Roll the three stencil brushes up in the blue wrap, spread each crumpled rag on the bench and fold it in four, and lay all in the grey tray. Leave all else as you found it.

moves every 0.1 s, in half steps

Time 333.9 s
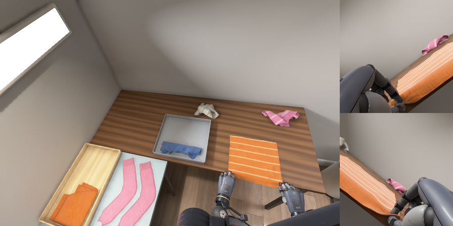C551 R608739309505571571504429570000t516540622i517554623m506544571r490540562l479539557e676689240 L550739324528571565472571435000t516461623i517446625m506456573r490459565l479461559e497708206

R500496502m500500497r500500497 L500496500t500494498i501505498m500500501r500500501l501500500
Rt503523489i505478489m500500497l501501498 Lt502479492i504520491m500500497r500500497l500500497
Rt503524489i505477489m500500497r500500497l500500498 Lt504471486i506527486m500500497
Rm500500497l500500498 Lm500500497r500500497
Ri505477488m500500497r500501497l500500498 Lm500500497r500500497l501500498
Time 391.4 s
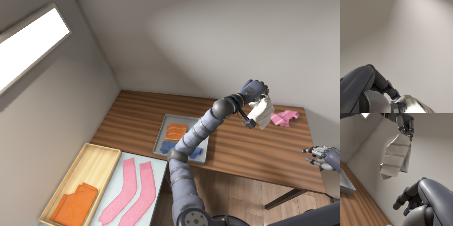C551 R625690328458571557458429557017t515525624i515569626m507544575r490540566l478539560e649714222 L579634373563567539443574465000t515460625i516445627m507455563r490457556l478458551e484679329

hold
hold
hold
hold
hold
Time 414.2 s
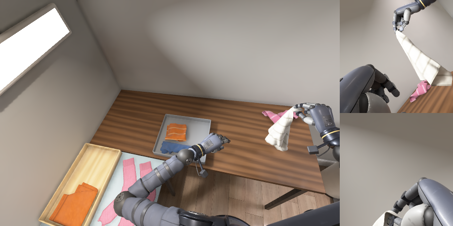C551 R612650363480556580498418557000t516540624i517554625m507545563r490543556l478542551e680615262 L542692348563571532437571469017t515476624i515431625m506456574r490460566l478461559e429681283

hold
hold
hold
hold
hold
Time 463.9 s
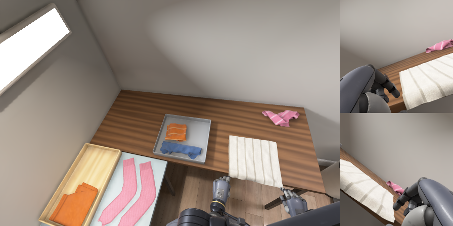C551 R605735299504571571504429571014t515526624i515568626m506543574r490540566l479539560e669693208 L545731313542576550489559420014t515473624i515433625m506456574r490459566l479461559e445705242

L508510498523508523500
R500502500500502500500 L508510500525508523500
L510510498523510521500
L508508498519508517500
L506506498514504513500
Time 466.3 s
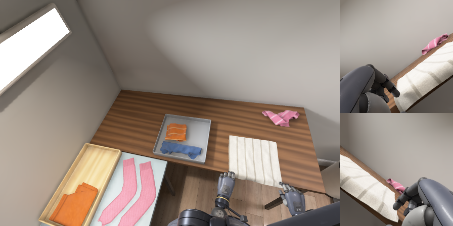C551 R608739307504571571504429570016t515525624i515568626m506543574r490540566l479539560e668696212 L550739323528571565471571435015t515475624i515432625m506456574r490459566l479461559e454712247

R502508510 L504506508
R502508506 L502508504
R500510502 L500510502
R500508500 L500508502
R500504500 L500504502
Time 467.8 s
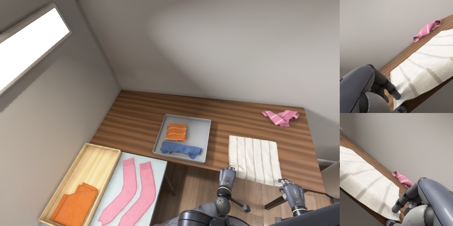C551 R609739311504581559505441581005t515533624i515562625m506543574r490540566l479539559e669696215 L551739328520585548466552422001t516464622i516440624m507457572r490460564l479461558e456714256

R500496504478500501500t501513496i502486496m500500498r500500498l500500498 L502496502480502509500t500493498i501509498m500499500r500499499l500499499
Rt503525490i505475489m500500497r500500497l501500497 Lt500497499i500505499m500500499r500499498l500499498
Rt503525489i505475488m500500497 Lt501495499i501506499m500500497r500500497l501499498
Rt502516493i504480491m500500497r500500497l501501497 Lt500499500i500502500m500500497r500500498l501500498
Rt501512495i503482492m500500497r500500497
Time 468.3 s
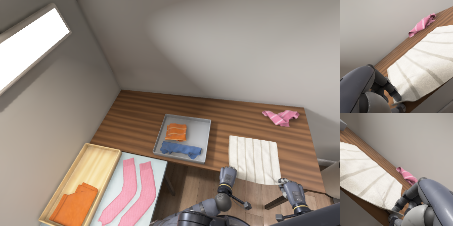C551 R609739311503584554505446584000t516543621i516557624m507544570r490540562l479539556e670695217 L551739327518588543464547419000t516462622i516442624m507456570r490460562l479460556e457714260

Rt501513495i504481492m500500497l501501498 Lt500499500i500503499
Rm500500497r500501497l500500498
R500504500t501514494i503480491m500500497l500500498 L500504498
R498504496t501514494i494483492m500500497r500501497l500500498 L498504494
R500504496t502510496i495486494m500500497r500501498l500501498 L498504492
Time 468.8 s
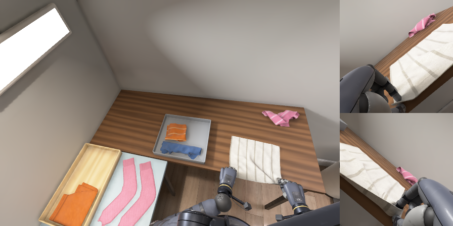C551 R608739311503584553505447584000t510545620i516555624m507544565r490541558l479540553e670695217 L551739327518588543464547419000t516462623i516442624m507456570r490460562l479461556e457714259

R500502496i503484493m500501498l500501499 L498502492t500498499i501504499
R500500496t507512496i503482492r500501500 L498500492t500497499i501505499
R500500496t508513495i504481491m500501500 L500498494t500496499i501506498m500500499r500499499
R500498498t506514494i501480490 L500498496t500495499i501507498
R500498500t505515494 L500496500t500494499i501507498m500500499l500499499
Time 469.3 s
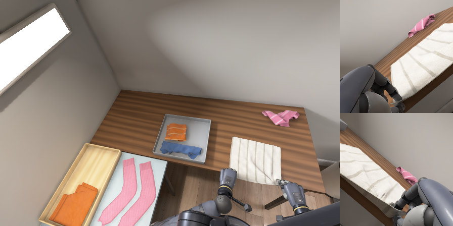C551 R609738310503585553505447584000t509545620i517553623m507545564r490542557l478541552e670695217 L551738325518589543464546419000t516460622i517445624m507456569r490459562l479460556e457714258

Rt507511496i502483493m500500499r500501499l500501499 Lt500493498i501508497m500500499r500500499
R500498500t507504500i501492497 Lt501492497i502510496
Ri500492497r499501498 L500500500t501491497i502511496m500500499r499500499l500500499
Rt505505499 Lt501490496i502512495m500500499r499500499
Ri500491497 Lt501488496i502513495m500500498l500500499
Lt501487495i502515494r500499499
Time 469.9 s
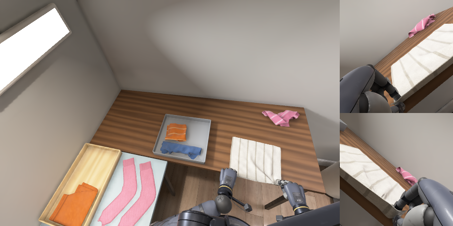C551 R609738310504585553505447584000t509544621i518552624m507545563r489543556l478542551e670695217 L551738325518589543464546419000t516459622i517445624m507456567r490459560l478460554e457714258

Lt501486494i502516493r500499499l500500499
Rt507507498i501490496 Lt501485494i503517493r500499498
Lt502483493i504518492m500500499
Lt502482492i504519491l501499499
Lt501481491i501521490m500499499
Lt501480491m500499499r500500499
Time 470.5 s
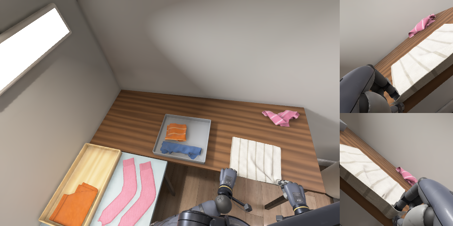C551 R609738310504585553505447584000t509544621i517552624m507545563r489543556l478542551e670695217 L551738325518589543464546419000t515459622i516445624m507456565r490458558l479459553e457714258

Lt503479490i504522489l500500499
Lt504478490i505524489m500500499
Lt504477489i505525487m500500499r500499499
Lt504476489i505526487r500499499
R500494500502498502500 L500494500502502496500t504475488m500500499r500499499l500499499
R502486500504496504500 L498486500506502492500
R502478500506496506500 L498476500508504488500i505526486r500500499
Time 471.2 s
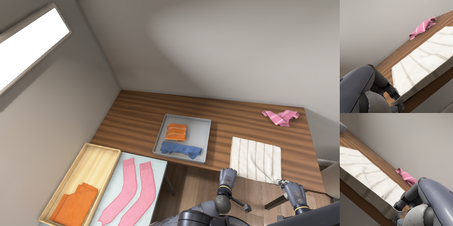C551 R609736310502584554505446584000t509544621i517552624m507545563r489543556l478542551e671693216 L551736326521587544465549420000t515459623i516445624m507455563r490457556l478458551e455714258

R502472502508494508500 L500470502511506484500
R504468504508494510500 L500464506511506484500
R506466506506494510500 L500462510507506486500m500500499
R506462512502494510500 L503460518500506490500
R507460520500492510500 L505458524494506492500
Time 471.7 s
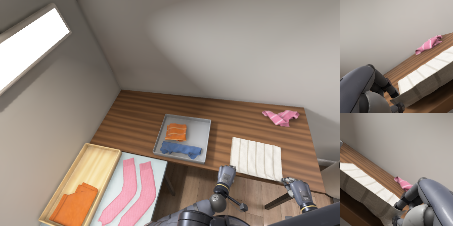C551 R609728312491581558505442581000t509544621i517552624m507545563r489543556l478542551e676687216 L552727328534581548468558425000t515459623i517445624m507455563r490457556l478458551e451711259

R511460526498492510500e527466523 L507456528492506492500e492488558
R511462528496494510500e525466527 L509458532492506494500
R511468532490496508500 L511464538488506496500
R513470536486496507500 L512468542484504499500
R514472541482498505500 L514470549480502505500
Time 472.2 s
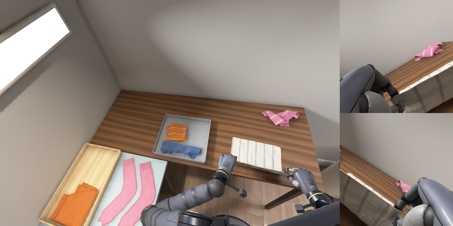C551 R612719320482584552505448585000t509544621i517552624m507545563r489543556l478542551e682679224 L554717337540583538466552421000t515459623i517445624m507455563r490457556l478458551e451708276

R516474545478500505500 L516470553478502507500
R516478549476498505500 L518474555478502507500
R514482549474498505500t508509497i502489495 L518480555476502507500
R514490547472500503500 L518488555476502511500
R514496547472500501500t508512496i502486493 L518496555473500513500
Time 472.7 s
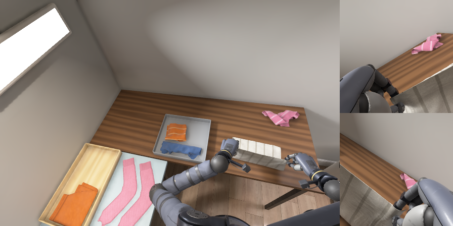C551 R615714332478592532506469595000t510544621i519551624m507545563r489543556l478542551e684675238 L559711350534592519462532413000t515459623i517445624m507455563r490457556l478458551e460704298

R514504547470500499500t507510497i500488495 L520504553471500515500
R512510546466500499500t506507498i498491496m500500499 L518510553471500517500e550472564
R512512544466500499500 L518516553471500517500e550470558
R510516542466502499500t507510497i501487494 L516518551473498517500
R510518540466502497500t508508498i502488495 L516520545473498517500
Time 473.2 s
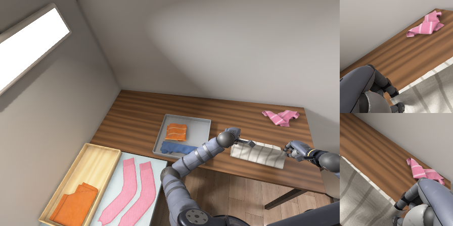C551 R619716343480598503506498600000t509545621i517552625m507545562r489543556l478542551e680676255 L563714364520598493460502408000t515459623i517446624m507455563r490457556l478458551e474697314

R511520536468500497500t508510497i502486494 L514522541473500517500
R509524534470498497500t507513495i501483492 L515526539475502517500
R507526532472500497500t507511496i501485493 L513530536477500517500
R507530528472500497500t507513495i500483492 L511534532477500515500t504475488
R507532524472500497500t506510496i498487494 L511534528477500515500
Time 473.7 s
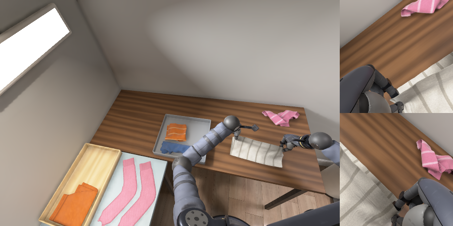C551 R621723351482595476506526596000t511546622i521551625m507545562r489543556l478542551e672677271 L566722373505595470461474411000t515456622i517448623m507455562r490457556l478458551e489691323

R505528520478500497500t505507498i498490496 L507530522481502513500
R503522514486498497500t507510497i500486494e483496529 L505522514488502510500
R502512506492498500500t507508497i501487494 L502512506
R500502502498500500500t508507498i502488495
Ri502488495
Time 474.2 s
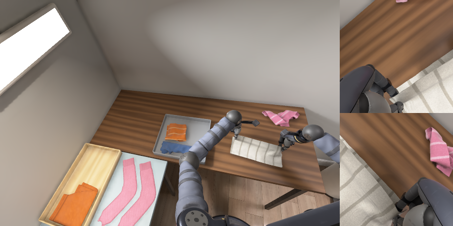C551 R622728354484592464505538592000t508545621i517552625m507545562r489543556l478542551e668676278 L567727376498592461463463415000t514456622i517448624m507455562r490457556l478458551e496688325

hold
hold
R502504500498502500500 L500506502498500502500
R502508502496502498500 L502512504496500504500
R502514506492500498500 L504516508494502504500
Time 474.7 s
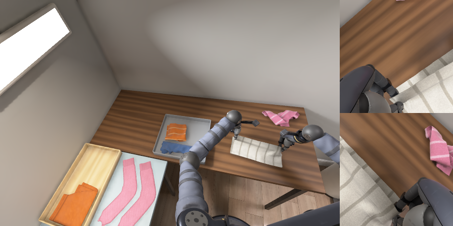C551 R622729354484591463506539592000t509545621i518552625m507545562r489543556l478542551e668677278 L567728376497591459463461416000t514456622i517448624m507455562r490457556l478458551e497687326

R502518510492500498500 L504520512494504506500
R504520510490502498500 L504524512494506506500
R504520508490502498500 L504524510494504506500
R504516508492502498500 L504518508496504506500
R502512506 L502512506496502504500t504478489i504524487
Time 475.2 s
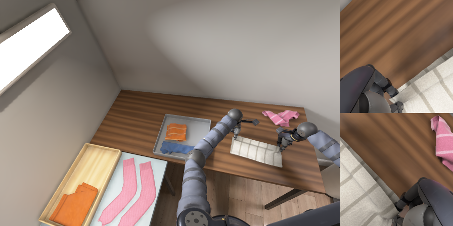C551 R623734356485588455508546588000t509545621i518552625m507545562r489543556l478542551e663677283 L568734379490588454462454420000t514456622i517448624m507455562r490457556l478458551e504685327

R502504504498500500500t507503500i500492497m500500503r500499502l500499501 Lt503484493i502517492m500500502r500501502l500501501
R500500502t507495502i499501500m500499506r501498506l501499503 L500500502t502500500i500503499m499501507r500501504l501502505
R500496504t507488503i498508501m500497509r500499506l501497506 L500496504t501510502i498493501m499503509r500503507
R500494504i498507501m500499508r500499508l501498507 L500496506t500512503i496491502m500501508r500502507
R502494506t504487501i497511500m499500506r500499505 L502494506t501515502i496487501m500499506r500501505l500500502
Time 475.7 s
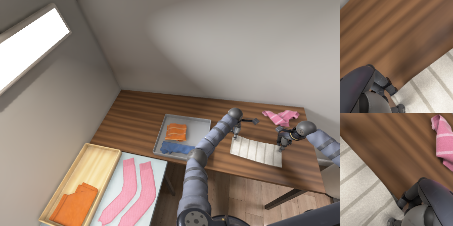C551 R623734357485588454508547588000t515536624i516558626m507542571r490541563l479539557e662677284 L568734380490588453462453420000t515464624i517442625m506458571r490460563l478460556e506684327

R502494508t500496500i499504500 L502494506t500507501i498493501m500500502r500500502l500500502
R502494510t500494500i500507500l500500501 L502494508t500506500i499494500m500499501r500500502
R502494510i500504500r500500501 L502494510t500502500l500500502
Li500498500
L502498502
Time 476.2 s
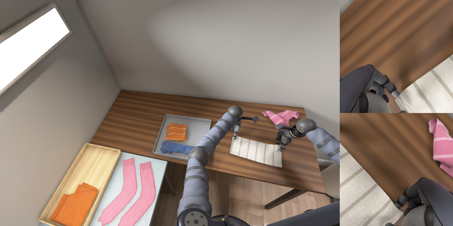C551 R623732359485588454508547588012t515528624i516566625m506543574r490540566l478539559e661677286 L568732382490588453462453420013t515473625i515433626m506456574r490460566l478460559e507682328

Ll501501501
hold
R502498500t500499500i500502500 Lt500501500i500499500
R502494504502500500500 L500494506502502500500
R504488510506498498500t500497500i500503500 L500488512504504498500t500502500i500498500
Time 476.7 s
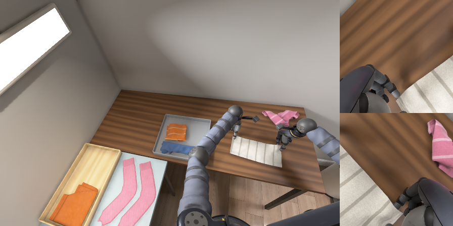C551 R624732360485588455508546588014t515527624i516568625m506543574r490540566l478539559e661676286 L569732383489588454461454420015t515474625i515433626m506456574r490460566l479461559e508682328

R507482514508496498500 L501482514508504496500
R511478516512494498500 L501478514510506494500t500502500i500497500
R513478517518494499500 L502478508510516492500
R513480515522496499500i499500500 L502480500508526492500t500502500i500498500
R516482513526496499500 L504482494508530492500
